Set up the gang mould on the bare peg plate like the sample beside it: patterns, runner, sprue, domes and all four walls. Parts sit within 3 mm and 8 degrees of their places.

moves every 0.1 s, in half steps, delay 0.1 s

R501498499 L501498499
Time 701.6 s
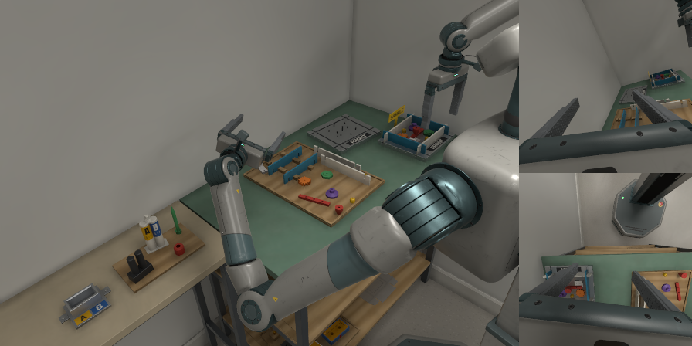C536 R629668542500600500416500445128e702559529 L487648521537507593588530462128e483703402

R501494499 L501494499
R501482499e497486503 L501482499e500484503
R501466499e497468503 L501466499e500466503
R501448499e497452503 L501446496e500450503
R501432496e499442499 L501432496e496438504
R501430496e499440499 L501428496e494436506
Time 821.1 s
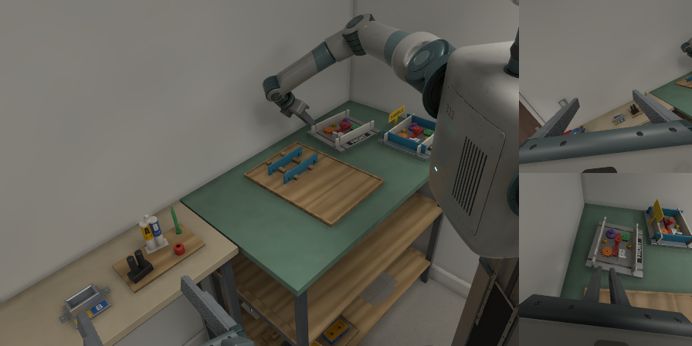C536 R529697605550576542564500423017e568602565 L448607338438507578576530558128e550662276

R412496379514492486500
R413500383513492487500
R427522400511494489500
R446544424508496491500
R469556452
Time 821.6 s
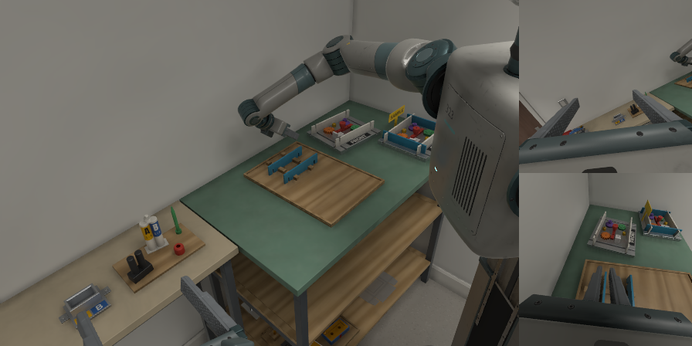C536 R512697582554567551568500427017e551614558 L448607338438507578576530558128e550662275

R487556476503498497500
R496538490
R501520496
R501506499
hold
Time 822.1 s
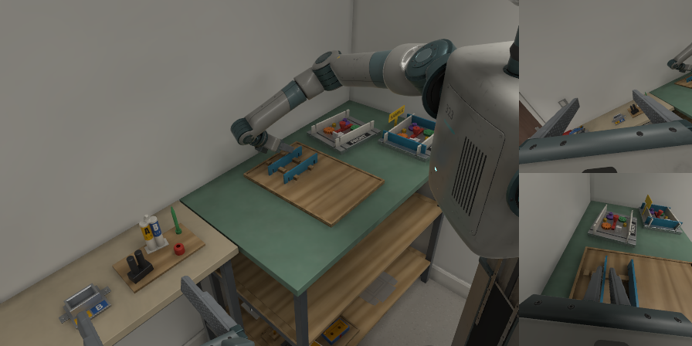C536 R508706576556564553569500428017e544622553 L448607338438507578576530558128e550662275

hold
hold
R501506499
R501516499
R501526499
R501534499
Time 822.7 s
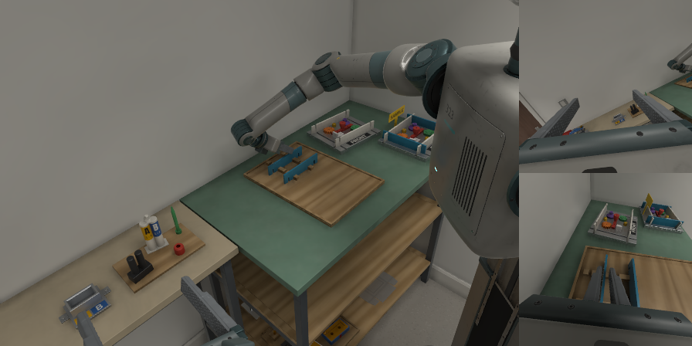C536 R508708576555564553569500428017e544623553 L448607338438507578576530558128e550662275

R501530499
R501524499
hold
R501506499
hold
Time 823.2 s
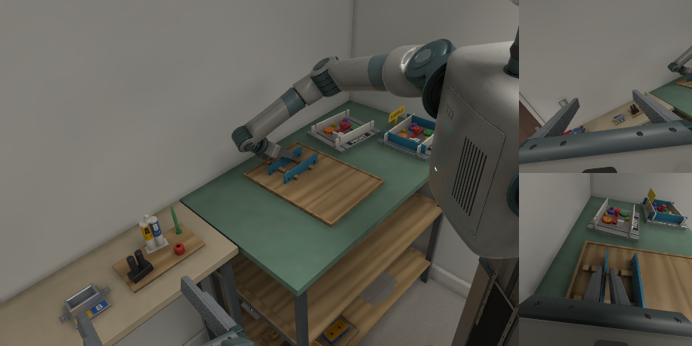C536 R507713576556564553569500428017e542626551 L448607338438507578576530558128e550662275

R501498499500500500483
hold
hold
hold
R503496500
R503482500
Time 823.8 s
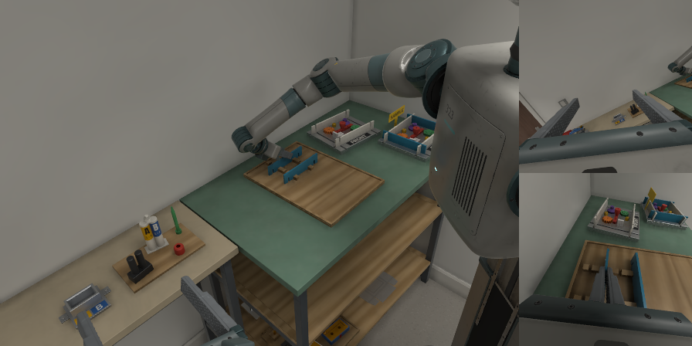C536 R507714576556564553569500428005e542626551 L448607338438507578576530558128e550662275

R503464500
R506438503500496500500
R511422508500490500500
R524430521500478500500
R536452532500466500500
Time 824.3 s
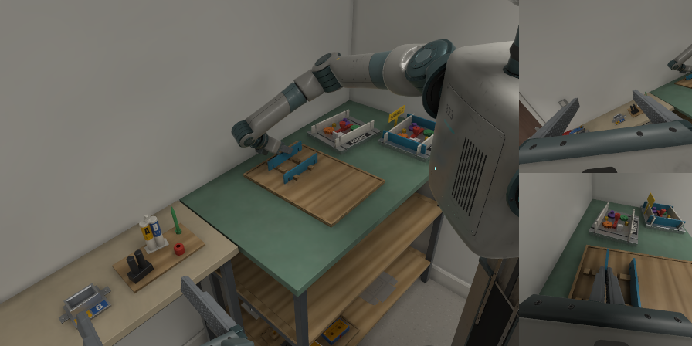C536 R508707577554564554571500429005e545622553 L448607338438507578576530558128e550662275

R545474542500456500500
R548486545500450500500
R548490548500450500500
R548490548500450500500
R548490548500450500500
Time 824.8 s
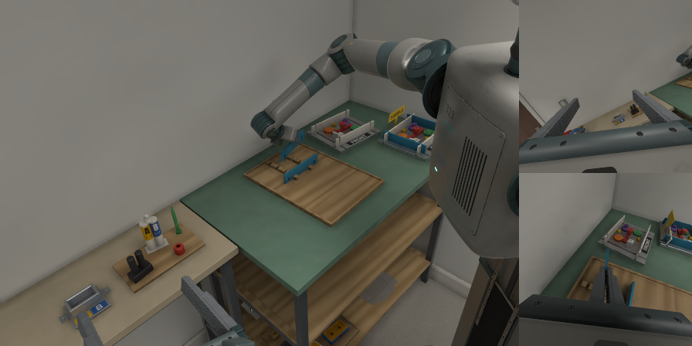C536 R515701585537564567587500451005e558611562 L448607338438507578576530558128e550662275

R548490548500448500500
R550490546500448500500
R550490546499448499500
R550490546499448499500
R548490548500448500500
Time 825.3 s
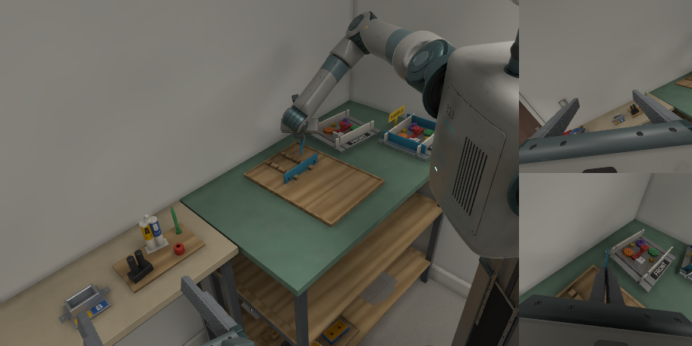C536 R524700595512564576599500484005e574598567 L448607338438507578576530558128e550662276

R547490546499448501500
R548490545499448501500e564428501
R548488545500448500500e558428498
R550488546500448500500
R550490546500448500500
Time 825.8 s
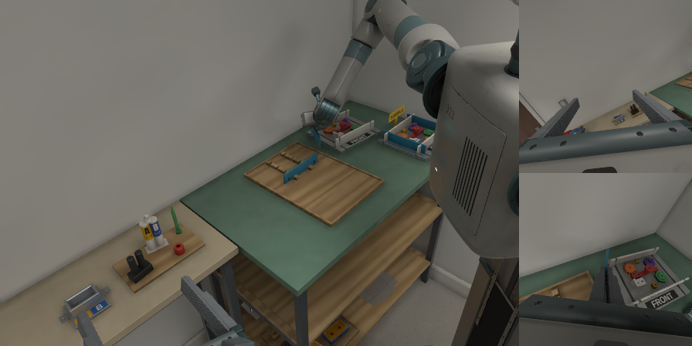C536 R533698604485564576598500519005e586583568 L448607338438507578576530558128e550662276

R551490548499450499500
R550492544499452499500
R545496539499456499500
R536512527499466499500
R524524515
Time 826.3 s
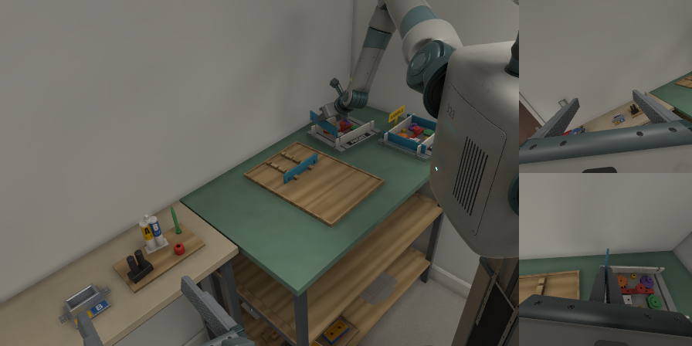C536 R542697614461564567587501550005e594573566 L448607338438507578576530558128e550662276

R511524506500490500500
R504514501501496499500
hold
hold
hold
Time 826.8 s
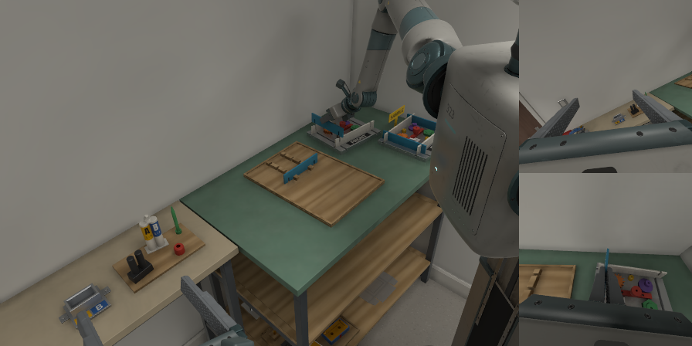C536 R544701616456564563582500558005e594575567 L448607338438507578576530558128e550662276

R503500497501498501500
R503504497
R503512497
R500520497
R500528497
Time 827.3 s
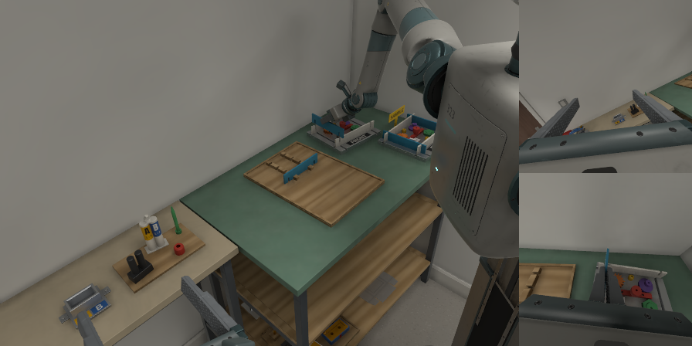C536 R544702616455564563581500558005e593576567 L448607338438507578576530558128e550662276

R503534497
R503536497
R504536499
R503534497
R503530497
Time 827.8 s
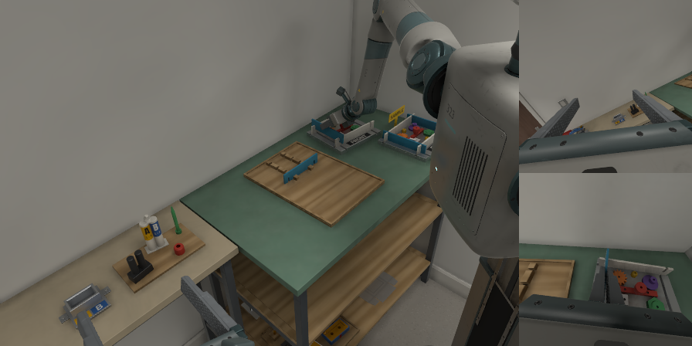C536 R544708616455564562581500558005e590582568 L448607338438507578576530558128e550662276

R501522499
hold
hold
hold
hold
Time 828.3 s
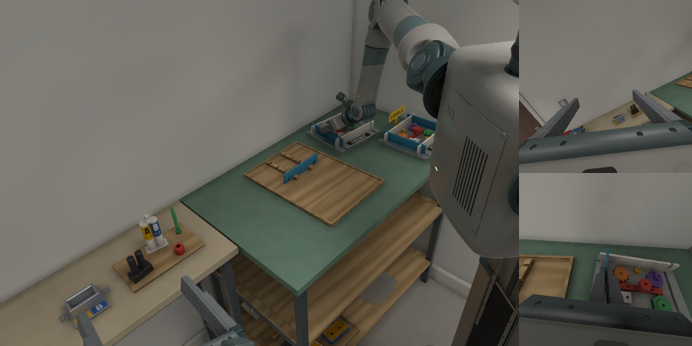C536 R544713616455564563581500558005e587586568 L448607338438507578576530558128e550662276

hold
hold
R503500500
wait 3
R503500500500500500510
R503500500500498500509
hold
hold
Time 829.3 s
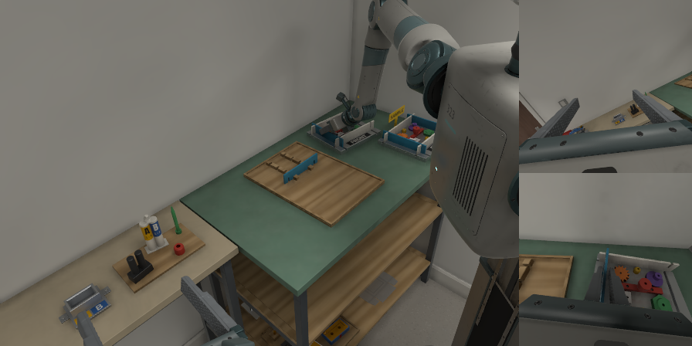C536 R544713616455564563581500558014e587586568 L448607338438507578576530558128e550662276

R500488497500500500500
R501474499
R500446497
R501414496500498500500e547426493
R496398484500490500500e561408487
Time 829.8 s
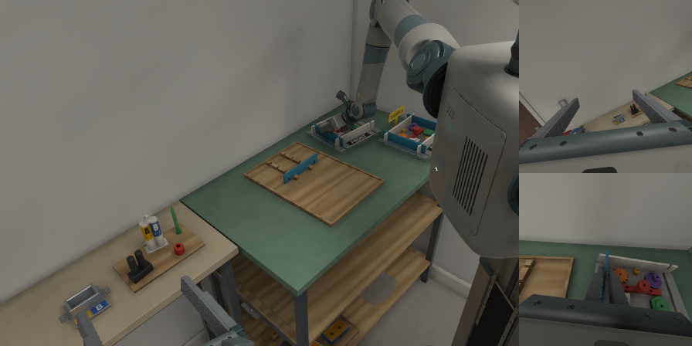C536 R544710616455564562581500558014e589583568 L448607338438507578576530558128e550662276

R487396468500476500500
R479420451497462500500
R473448439497454500500
R470474437499450499500
R470490434499448499500
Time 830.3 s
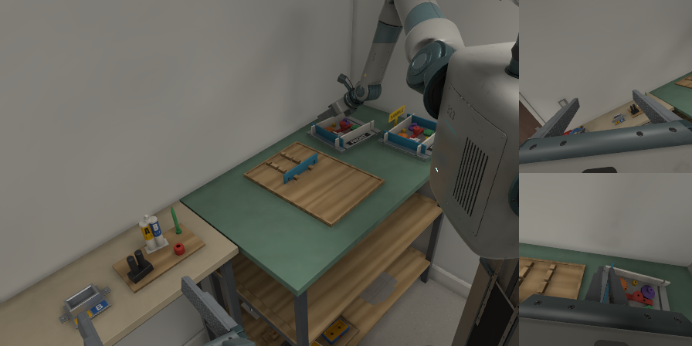C536 R541693610446565554571500570014e599568565 L449607338438507578576530558128e550662275

R469496432499446499503
R469498432497446497500
R469498432497446497500
R470498431499446496500
R470498431500448497500
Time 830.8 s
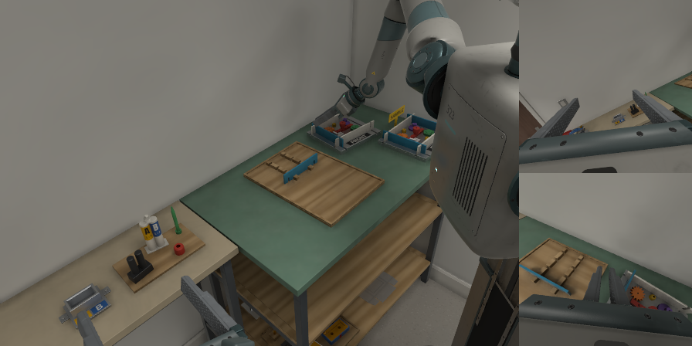C536 R535692598432566532542500591017e603567564 L448607338438507578576530558128e550662276

R470498431500448497500
R469498432499448499500
R470498431499446499500
R470498431500446497500
R470498431500446497500
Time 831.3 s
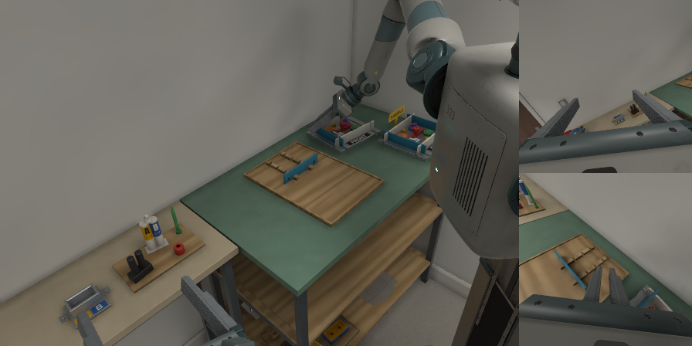C536 R528692585426567506509500600017e601567565 L448607338438507578576530558128e550662276

R468498429500446497500
R470498431500446497500
R470498431500446497500
R470498431500448497500
R470498431500448497500
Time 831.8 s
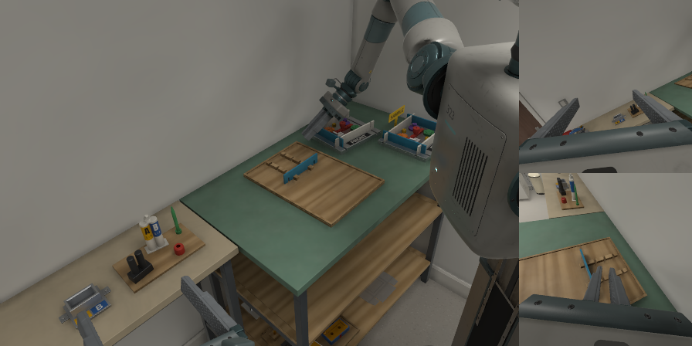C536 R522692572430569480473500596017e594567565 L448607338438507578576530558128e550662276

R470498431501448499500
R470504434501448499500
R470514434501448499500
R476534445501456499500e452542506
R484560459501470499500e453560507
